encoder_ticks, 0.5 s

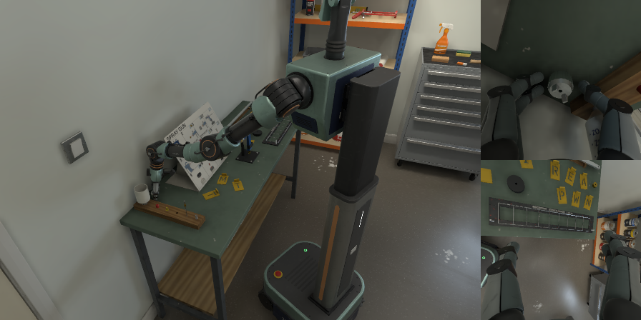R joints 7 41 123 28 -97 73, 509 -390 264, 48 -16 -86, 46 -79 40, 126, tips 0 -75 146, 12 74 147, -12 74 147. L joints 38 23 37 10 -68 -47, 585 509 20, 11 18 -98, -86 51 0, 54, tips 0 36 146, 12 -34 146, -12 -35 146. Torso joints 792. Base. Camera -547 962 979, 62 -54 -57, -67 -74 -3
2125,2512,3447,2372,946,2883,126,0,-75,146,12,74,147,-12,74,147,2477,2309,2467,2164,1271,1514,54,0,36,146,12,-34,146,-12,-35,146,792,0,0,2048

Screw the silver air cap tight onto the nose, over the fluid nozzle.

2125,2511,3447,2371,946,2882,126,0,-75,146,12,74,147,-12,74,147,2476,2309,2468,2164,1272,1515,19,0,19,144,12,-21,145,-12,-20,146,792,0,0,2048
